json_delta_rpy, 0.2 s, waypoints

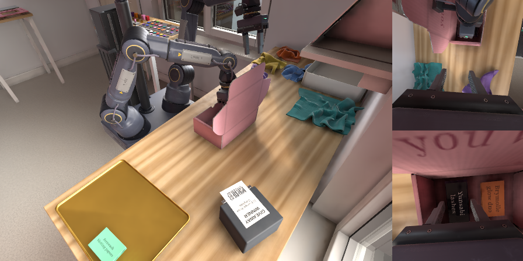R 466 121 43, 25 0 -97, -1 -100 0, 59. L 424 280 249, 34 -17 -92, -94 0 -34, 50. Base. Camera 854 -476 606, -52 51 -68, 72 70 -3

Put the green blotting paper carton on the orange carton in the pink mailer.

{"right": {"position": {"x": -3.4, "y": -1.9, "z": 42.7}}, "left": {"position": {"x": -0.2, "y": 0.0, "z": 0.1}, "rotation": {"roll": 0.1, "pitch": 0.0, "yaw": 0.0}}, "base": {"forward": 0.0, "left": 0.1, "turn_left": 0.0}}
